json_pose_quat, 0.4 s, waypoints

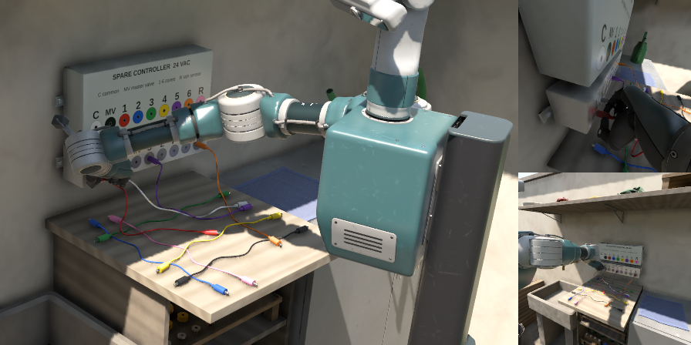R 714 -210 99, 45 -31 -84, -28 -94 19, 0, tips 17 36 105, 19 58 107, 6 45 63, -10 43 55, -22 41 51. Base. Camera -255 1250 864, 35 -86 -38, -91 -41 9
{"arm": {"position": [0.714, -0.210, 0.099], "rotation": [0.131, 0.953, -0.111, 0.249], "gripper": 0.000, "thumb": [0.017, 0.036, 0.105], "index": [0.019, 0.058, 0.107], "middle": [0.006, 0.045, 0.063], "ring": [-0.010, 0.043, 0.055], "little": [-0.022, 0.041, 0.051]}, "base": [0.000, 0.000, 0.000]}

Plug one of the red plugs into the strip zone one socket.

{"arm": {"position": [0.724, -0.212, 0.099], "rotation": [0.130, 0.953, -0.109, 0.250], "thumb": [0.021, 0.056, 0.093], "index": [0.023, 0.038, 0.093], "middle": [0.006, 0.045, 0.062], "little": [-0.021, 0.041, 0.051]}}
